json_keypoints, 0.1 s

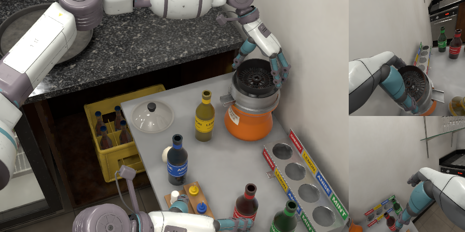R 631 -10 416, 49 56 -66, 82 -56 13, 119, tips 21 -14 152, 30 130 154, 6 130 155. L 848 536 248, -7 -12 -99, -81 59 -1, 119, tips 21 16 151, 30 -133 152, 6 -128 155. Camera 522 -435 1264, 5 63 -78, 100 -7 0
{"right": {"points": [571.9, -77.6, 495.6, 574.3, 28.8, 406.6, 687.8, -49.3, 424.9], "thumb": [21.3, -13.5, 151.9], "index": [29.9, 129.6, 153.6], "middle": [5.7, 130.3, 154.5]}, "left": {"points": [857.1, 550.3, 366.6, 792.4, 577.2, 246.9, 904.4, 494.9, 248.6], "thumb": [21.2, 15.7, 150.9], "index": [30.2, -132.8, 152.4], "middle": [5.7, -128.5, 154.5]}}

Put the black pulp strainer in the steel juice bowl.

{"right": {"points": [572.1, -77.5, 495.5, 574.5, 28.9, 406.6, 688.1, -49.2, 424.8], "thumb": [21.2, -13.5, 151.9]}, "left": {"points": [857.6, 550.7, 352.5, 795.5, 574.5, 233.1, 901.3, 497.4, 234.5], "thumb": [21.4, -4.4, 155.0], "index": [29.1, -119.2, 156.6], "middle": [6.0, -123.2, 154.8]}}
